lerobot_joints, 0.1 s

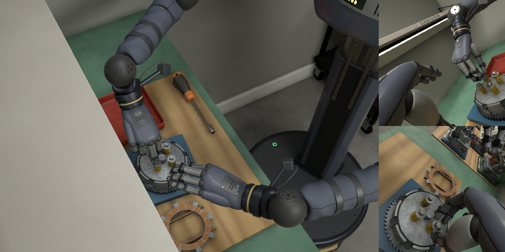R joints 37 41 -34 76 80 -71 -55, 571 -266 115, -1 -1 -100, 41 91 -1, 17, tips 16 31 124, 24 63 125, 6 63 126, -10 41 63, -22 40 56. L joints 45 10 -46 63 104 -45 -71, 610 -92 185, 15 -60 -78, -19 76 -62, 96, tips 15 12 123, 21 -106 124, 4 -106 125, -13 -107 122, -28 -104 102. Torso joints 859. Base. Camera 999 203 1117, -44 -36 -82, -63 78 0
{"right_j1.pos": 37.3, "right_j2.pos": 40.7, "right_j3.pos": -34.2, "right_j4.pos": 76.4, "right_j5.pos": 79.6, "right_j6.pos": -71.1, "right_j7.pos": -54.6, "right_grip.pos": 18, "right_thumb_x.pos": 15.8, "right_thumb_y.pos": 31.0, "right_thumb_z.pos": 124.3, "right_index_x.pos": 23.6, "right_index_y.pos": 62.5, "right_index_z.pos": 125.4, "right_middle_x.pos": 5.7, "right_middle_y.pos": 63.2, "right_middle_z.pos": 125.9, "right_ring_x.pos": -9.7, "right_ring_y.pos": 41.2, "right_ring_z.pos": 62.7, "right_little_x.pos": -21.8, "right_little_y.pos": 39.8, "right_little_z.pos": 56.4, "left_j1.pos": 44.9, "left_j2.pos": 10.4, "left_j3.pos": -46.1, "left_j4.pos": 63.1, "left_j5.pos": 103.6, "left_j6.pos": -45.4, "left_j7.pos": -71.5, "left_grip.pos": 100, "left_thumb_x.pos": 15.1, "left_thumb_y.pos": 12.0, "left_thumb_z.pos": 123.1, "left_index_x.pos": 21.1, "left_index_y.pos": -105.7, "left_index_z.pos": 124.2, "left_middle_x.pos": 4.0, "left_middle_y.pos": -106.2, "left_middle_z.pos": 125.3, "left_ring_x.pos": -12.5, "left_ring_y.pos": -106.9, "left_ring_z.pos": 121.5, "left_little_x.pos": -28.1, "left_little_y.pos": -104.4, "left_little_z.pos": 102.2, "t1.pos": 858.7, "forward.pos": 0.0, "left.pos": 0.0, "turn_left.pos": 0.0}

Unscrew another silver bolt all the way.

{"right_j1.pos": 25.3, "right_j2.pos": 37.0, "right_j3.pos": -21.8, "right_j4.pos": 90.1, "right_j5.pos": 55.4, "right_j6.pos": -66.5, "right_j7.pos": -21.0, "right_grip.pos": 17, "right_thumb_x.pos": 15.9, "right_thumb_y.pos": 31.2, "right_thumb_z.pos": 124.3, "right_index_x.pos": 23.6, "right_index_y.pos": 62.8, "right_index_z.pos": 125.5, "right_middle_x.pos": 6.7, "right_middle_y.pos": 63.2, "right_middle_z.pos": 124.8, "right_ring_x.pos": -9.7, "right_ring_y.pos": 40.8, "right_ring_z.pos": 64.3, "right_little_x.pos": -21.5, "right_little_y.pos": 39.6, "right_little_z.pos": 58.7, "left_j1.pos": 44.9, "left_j2.pos": 10.4, "left_j3.pos": -46.0, "left_j4.pos": 63.0, "left_j5.pos": 103.7, "left_j6.pos": -45.5, "left_j7.pos": -71.6, "left_grip.pos": 100, "left_thumb_x.pos": 15.1, "left_thumb_y.pos": 12.0, "left_thumb_z.pos": 123.1, "left_index_x.pos": 21.1, "left_index_y.pos": -105.7, "left_index_z.pos": 124.2, "left_middle_x.pos": 4.0, "left_middle_y.pos": -106.2, "left_middle_z.pos": 125.3, "left_ring_x.pos": -12.5, "left_ring_y.pos": -106.9, "left_ring_z.pos": 121.5, "left_little_x.pos": -28.1, "left_little_y.pos": -104.4, "left_little_z.pos": 102.2, "t1.pos": 858.5, "forward.pos": 0.1, "left.pos": 0.0, "turn_left.pos": 0.0}
